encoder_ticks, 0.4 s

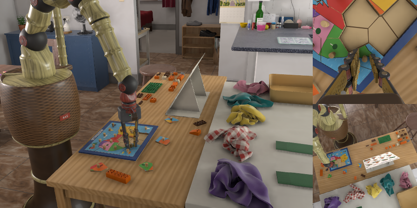R joints -6 33 41 80 0 26 -144, 598 64 32, 0 0 -100, 49 87 -1, 25. Torso joints 307. Base. Camera 1470 -808 725, -59 71 -38, 78 63 -3
1975,2426,2511,2960,2043,2341,412,25,307,0,0,2048

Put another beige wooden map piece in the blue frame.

1974,2408,2507,2971,2043,2353,415,25,307,0,0,2048
